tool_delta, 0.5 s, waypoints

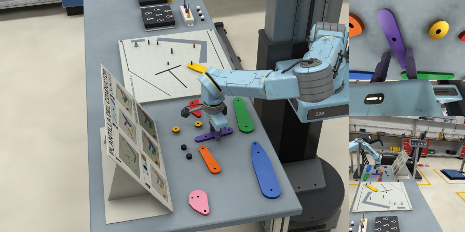R 81 1043 1186, 0 100 -1, -34 1 94, 37. Base. Camera 1061, -3 64 77, 100 5 0

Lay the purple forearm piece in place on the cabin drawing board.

R500500504500499499463
